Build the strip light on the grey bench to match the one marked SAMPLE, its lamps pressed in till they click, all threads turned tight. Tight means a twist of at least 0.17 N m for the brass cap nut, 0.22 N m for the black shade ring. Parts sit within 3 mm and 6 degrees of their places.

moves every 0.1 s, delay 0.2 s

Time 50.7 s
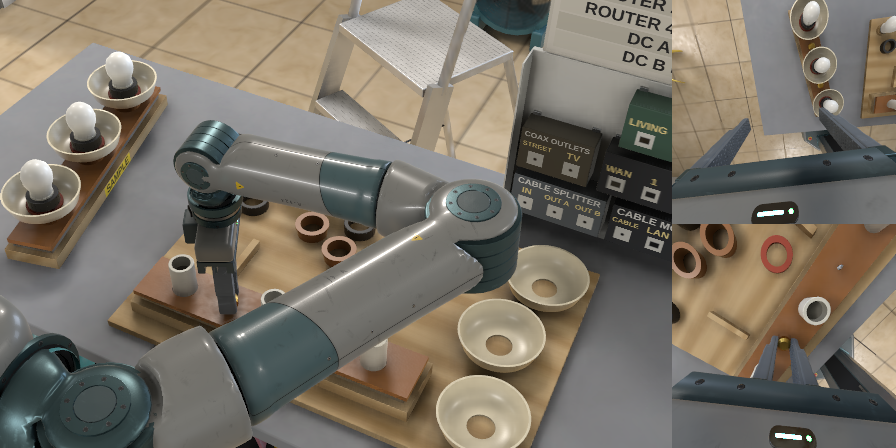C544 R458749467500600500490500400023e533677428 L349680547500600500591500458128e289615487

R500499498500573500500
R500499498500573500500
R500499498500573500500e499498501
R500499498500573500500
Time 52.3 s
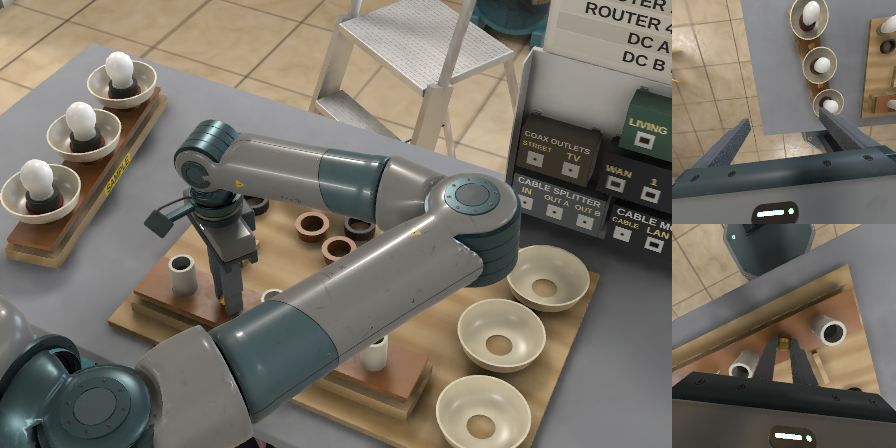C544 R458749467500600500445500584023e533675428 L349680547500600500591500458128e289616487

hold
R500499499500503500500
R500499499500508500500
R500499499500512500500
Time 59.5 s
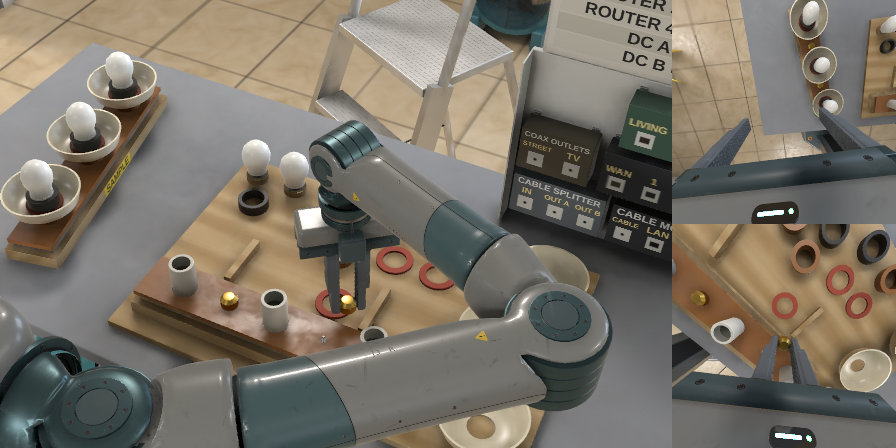C544 R498743459501600501598499522024e550679392 L350680547500600500591500458128e289616487

R489503485
hold
R497500496
hold
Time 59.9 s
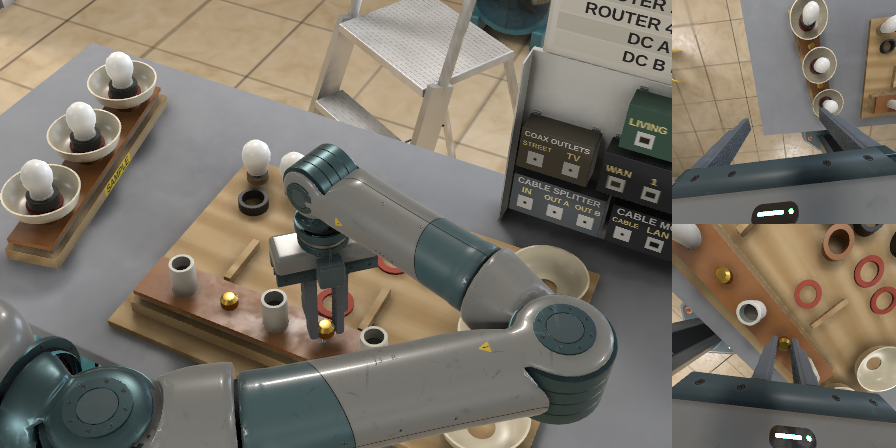C544 R492745451500600500596500527024e550680389 L350680547500600500591500458128e289616487

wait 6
R499499500
hold
hold
hold
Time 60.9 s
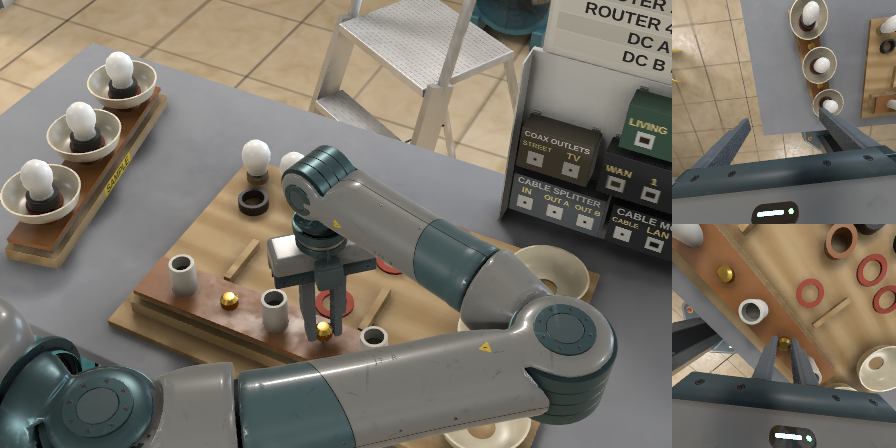C544 R492745451500600500596500527024e550680388 L350680547500600500591500458128e289616487

hold
R499500500
R499502501
R499504501e498499505
R499505500
R499506499
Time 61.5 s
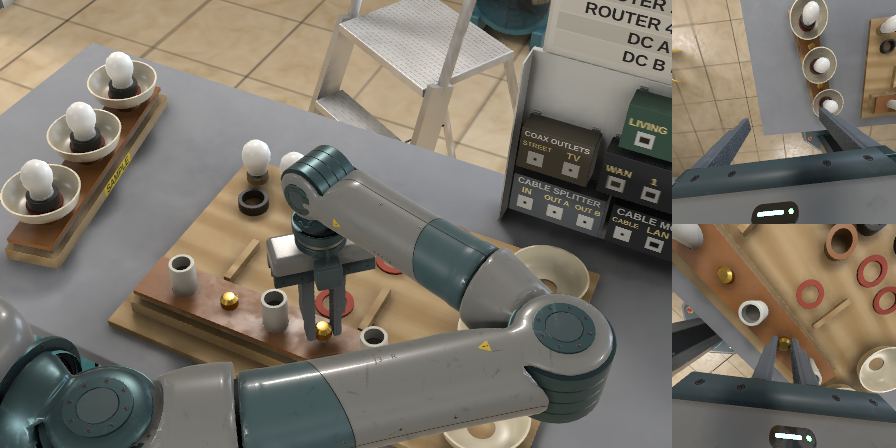C544 R492745451500600500596500527024e550680389 L350680547500600500591500458128e289616487

R499505499
R500499499
hold
hold
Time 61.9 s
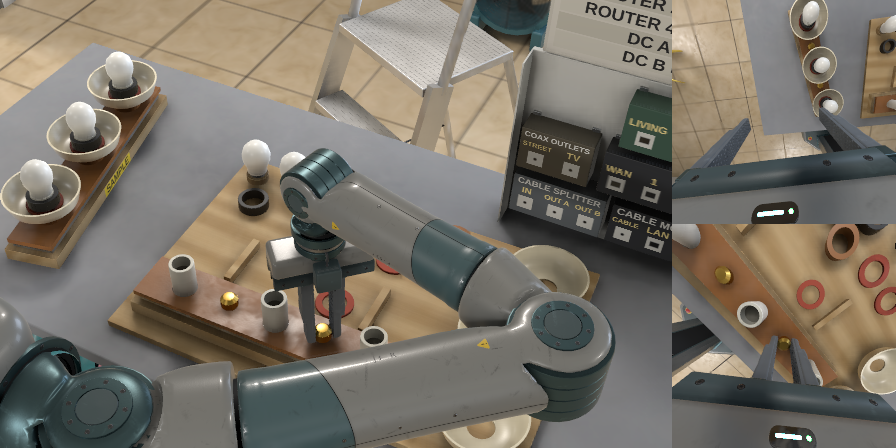C544 R492746451500600500596500527024e550680389 L350680547500600500591500458128e289616487

hold
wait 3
R499498499
R499497499
R500496499
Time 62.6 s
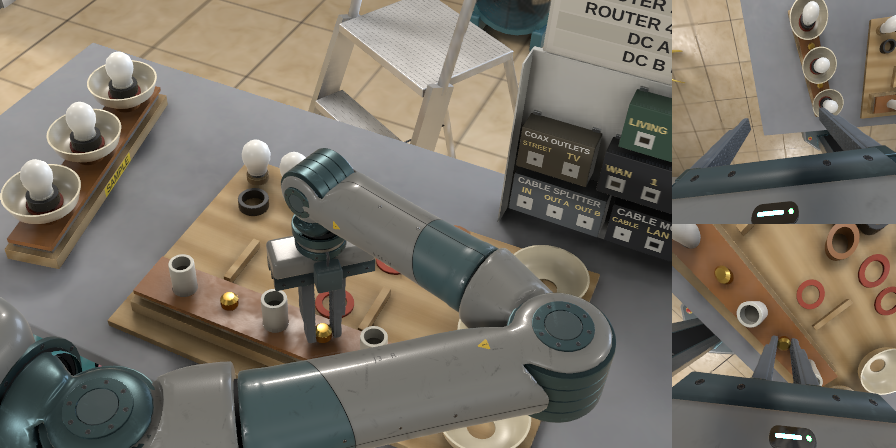C544 R492746451500600500596500527024e550680389 L350680547500600500591500458128e289616487

R500497498
R501500498
R500502498
R500504499
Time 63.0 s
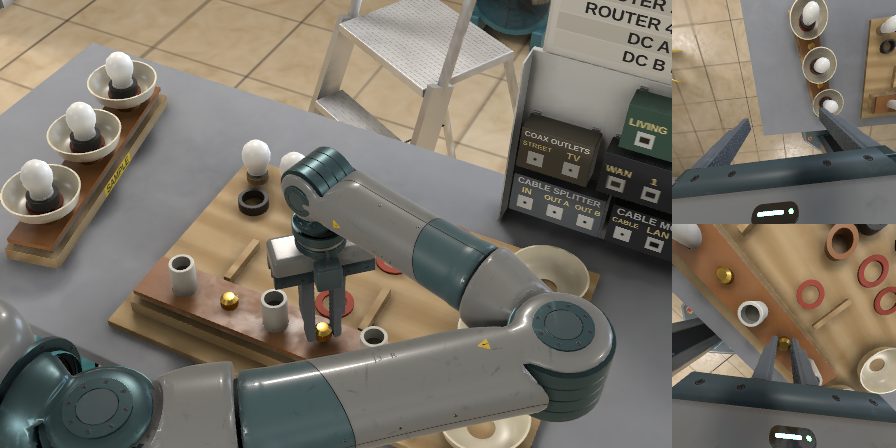C544 R492746451500600500596500527024e550680389 L350680547500600500591500458128e289616487

R500505499
hold
R499502499
hold
